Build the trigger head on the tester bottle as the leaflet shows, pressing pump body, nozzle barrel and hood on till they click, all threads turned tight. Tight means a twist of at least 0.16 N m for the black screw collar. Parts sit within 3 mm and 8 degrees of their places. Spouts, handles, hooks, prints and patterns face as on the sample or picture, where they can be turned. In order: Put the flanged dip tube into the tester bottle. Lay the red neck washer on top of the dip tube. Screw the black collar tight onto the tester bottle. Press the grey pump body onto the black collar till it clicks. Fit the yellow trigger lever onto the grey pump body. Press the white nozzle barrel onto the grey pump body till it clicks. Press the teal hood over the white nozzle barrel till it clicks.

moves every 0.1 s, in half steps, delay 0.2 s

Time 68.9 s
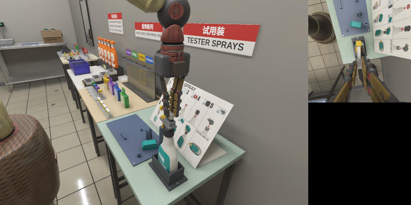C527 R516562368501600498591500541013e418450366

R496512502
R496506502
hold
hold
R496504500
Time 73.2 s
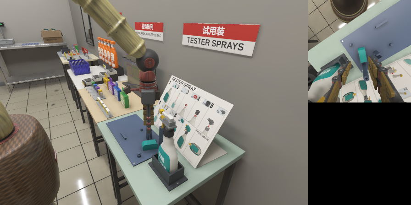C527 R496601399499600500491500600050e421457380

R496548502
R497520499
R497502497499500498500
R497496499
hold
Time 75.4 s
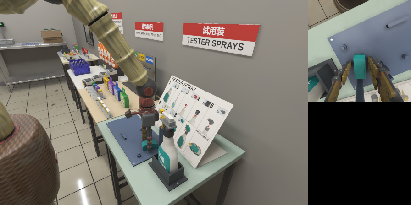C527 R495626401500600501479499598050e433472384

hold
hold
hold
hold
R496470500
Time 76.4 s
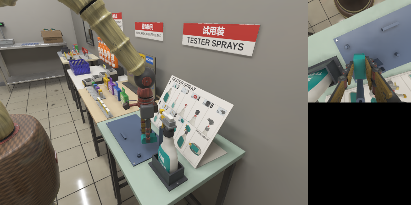C527 R494612401501600501479499598030e428465383

R500384491501456502500
R508384488499436503500
R514384483498420501500
R518384481498412501500
R520392476500408500500
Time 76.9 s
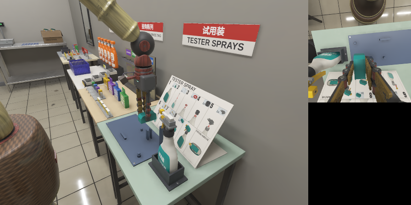C527 R494582399500600500444500583030e413450378

R527402468500408500500
R539426451500406500500
R552450435498406501500
R559476423498410501500
R561492422499420498500
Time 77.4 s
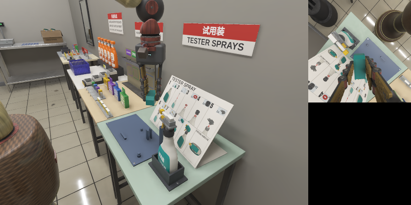C527 R502558389500600501401500512030e407444373

R543504441499442498500
R522510466499466498500
R504506489
R496498500499496498500
R496496502
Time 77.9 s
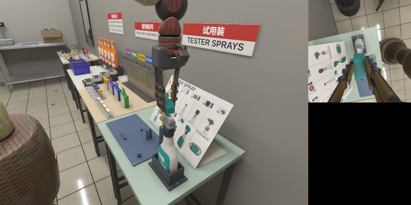C527 R514558374499600501409500459030e416448368

hold
hold
hold
R501498488
R506498475
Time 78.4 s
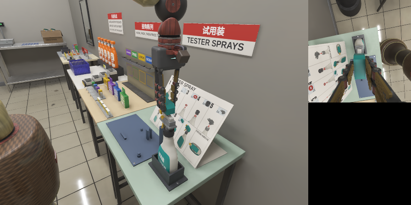C527 R514558374500600501409500459030e416448368

R508504474
R506508480
R502512490
R499512498
R496514502
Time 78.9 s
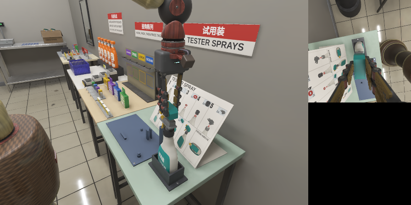C527 R516560369500600501409500459030e418450366

R496516502
R496518502
R496518502
R496520502
hold
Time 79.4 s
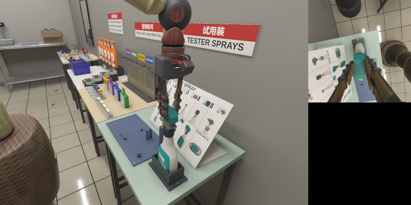C527 R516563369500600500409500459030e420451366

hold
R496514502
R496506500
R496498500
R496490500
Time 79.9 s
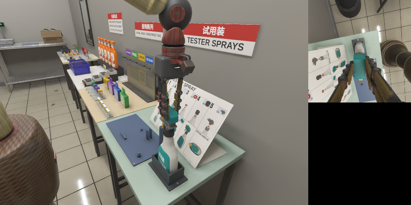C527 R516563369500600500409500459030e420451366

R494484501
R494480501
R494484501
hold
hold
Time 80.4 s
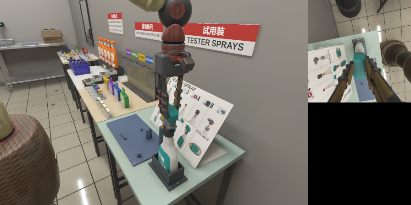C527 R516561369500600501409500459030e419450366

hold
hold
hold
R496498500
R496504500
R496512502
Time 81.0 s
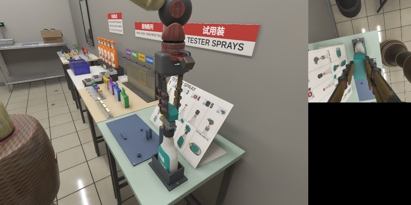C527 R516561369500600501409500459030e418450366

R496516502
R496518502
R496516502
hold
hold
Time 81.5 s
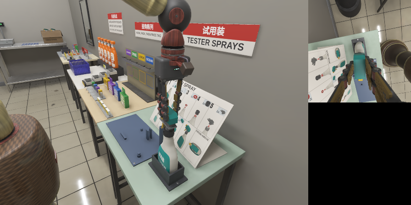C527 R516565369500600501409500459030e420451366

R497496499
hold
hold
R496500502
R496506502
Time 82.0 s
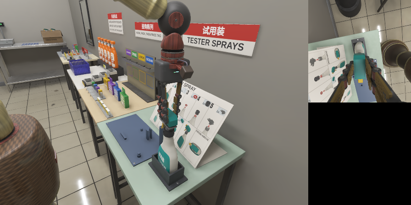C527 R516566369500600501409500459030e420451366

R496510500
R496512500
R494518501
R494526501
R493528499
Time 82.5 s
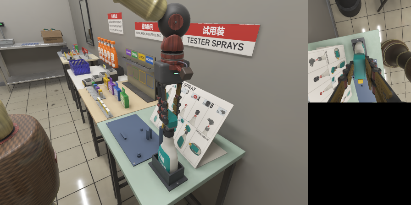C527 R516567369500600501409500459030e421452366

R493532499
hold
hold
R494522501
R496514500
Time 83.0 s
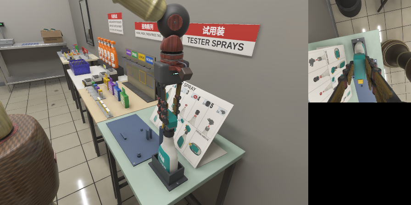C527 R515568369500600501409501459030e421452366

R497506499
R497500499500500500515
R496498500
R496496500
hold
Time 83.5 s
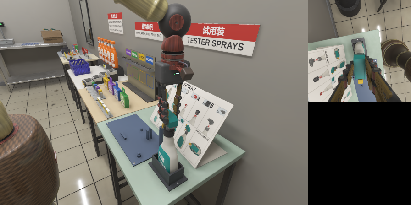C527 R516568369499600500409500459030e421452366

hold
hold
hold
hold
hold
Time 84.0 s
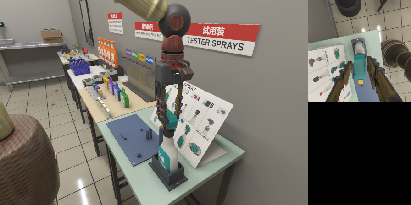C527 R516568369500600500409500459045e421452366

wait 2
R496496500
hold
R496496502
R496496502
hold
R496492502
R496472500
R496444500
R496414500
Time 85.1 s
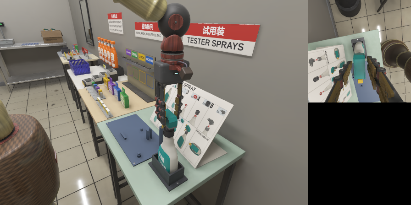C527 R515567369500600500409500459045e420452366

R496400502
R498418501
R498446501
R498476501
R498490501
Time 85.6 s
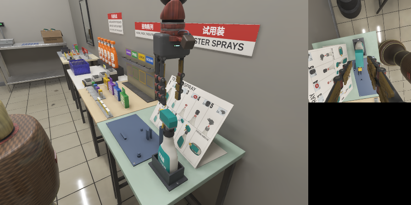C527 R515548369500600500409501459045e414446366

hold
hold
hold
hold
hold
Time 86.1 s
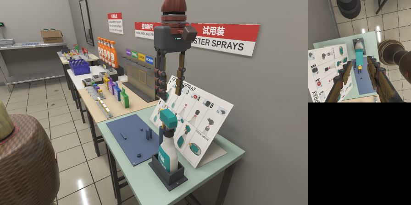C527 R515545369500600500409500459045e414446366

hold
hold
hold
hold
hold
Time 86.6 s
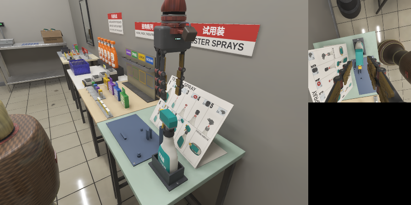C527 R515545369500600500409500459045e414446366

done
